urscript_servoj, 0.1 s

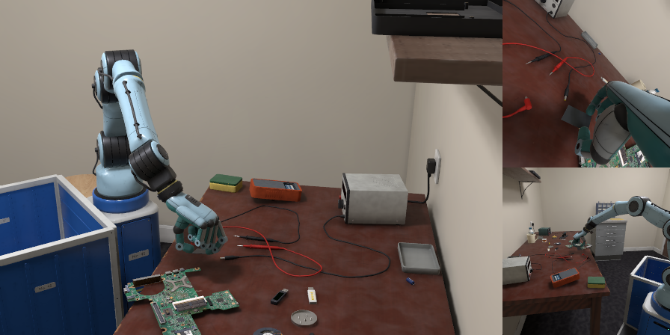R joints 105 13 45 56 40 46 -87, 138 -769 44, -12 -11 -99, 71 -70 0, 16, tips 20 32 128, 21 78 129, 8 53 77, -11 50 68, -26 49 62. Camera -495 -1906 769, 53 77 -36, 82 -57 0
servoj([1.8395, 0.2224, 0.7857, 0.9849, 0.6907, 0.8040, -1.5174])
rq_move(220)
set_thumb([0.020, 0.032, 0.128])
set_index([0.021, 0.078, 0.129])
set_middle([0.008, 0.053, 0.077])
set_ring([-0.011, 0.050, 0.068])
set_little([-0.026, 0.049, 0.062])

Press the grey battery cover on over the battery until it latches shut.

servoj([1.7469, 0.2729, 0.7592, 0.9196, 0.5989, 0.6112, -1.4781])
rq_move(253)
set_thumb([0.020, 0.034, 0.127])
set_index([0.021, 0.075, 0.128])
set_ring([-0.012, 0.051, 0.068])
set_little([-0.025, 0.048, 0.062])
